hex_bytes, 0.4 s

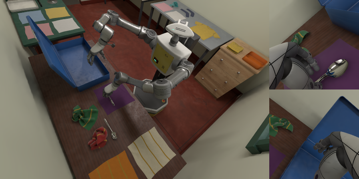R -195 732 712, 0 100 0, -81 0 -58, 104, tips 9 -10 133, 25 112 135, 7 113 135, -11 113 131. L -100 949 532, 0 100 -1, 86 0 51, 26, tips 15 -29 134, 26 -71 135, 6 -72 136, -11 -43 71. Base. Camera 1776, 12 84 53, 99 -14 0

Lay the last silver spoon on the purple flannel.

80080080080080080000080080080080080080080080080080080080072B7B86BF800800800C05800800800800800800800800800800800800800800800
